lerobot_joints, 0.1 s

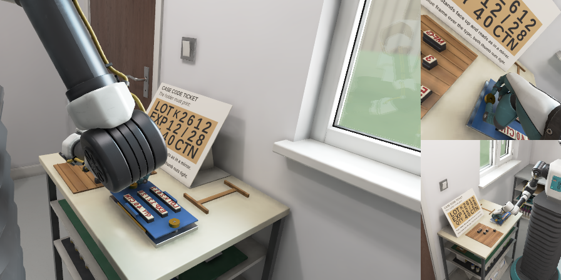R joints -31 22 107 -19 -76 97, 209 -432 31, 0 0 -100, 17 -99 0, 11, tips 17 28 107, 18 64 108, 7 45 63, -10 43 56, -22 41 51. Torso joints 461. Base. Camera -512 -194 458, 78 -53 -33, -52 -85 11
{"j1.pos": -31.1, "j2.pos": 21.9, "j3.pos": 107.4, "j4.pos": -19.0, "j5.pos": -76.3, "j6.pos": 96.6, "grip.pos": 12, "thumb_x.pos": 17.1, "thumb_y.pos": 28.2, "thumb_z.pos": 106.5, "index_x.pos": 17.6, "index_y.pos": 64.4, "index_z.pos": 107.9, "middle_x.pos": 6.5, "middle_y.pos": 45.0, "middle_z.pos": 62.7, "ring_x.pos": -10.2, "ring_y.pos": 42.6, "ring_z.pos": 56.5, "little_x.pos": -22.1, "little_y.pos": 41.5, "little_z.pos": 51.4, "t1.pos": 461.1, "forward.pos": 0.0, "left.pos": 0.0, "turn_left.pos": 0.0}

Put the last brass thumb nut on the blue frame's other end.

{"j1.pos": -30.6, "j2.pos": 21.5, "j3.pos": 106.5, "j4.pos": -19.3, "j5.pos": -75.9, "j6.pos": 96.5, "grip.pos": 14, "thumb_x.pos": 17.1, "thumb_y.pos": 26.2, "thumb_z.pos": 106.6, "index_x.pos": 17.5, "index_y.pos": 66.4, "index_z.pos": 107.9, "middle_x.pos": 6.5, "middle_y.pos": 45.2, "middle_z.pos": 63.3, "ring_x.pos": -9.8, "ring_y.pos": 42.8, "ring_z.pos": 56.8, "little_x.pos": -21.6, "little_y.pos": 42.0, "little_z.pos": 51.9, "t1.pos": 461.1, "forward.pos": 0.0, "left.pos": 0.0, "turn_left.pos": 0.0}
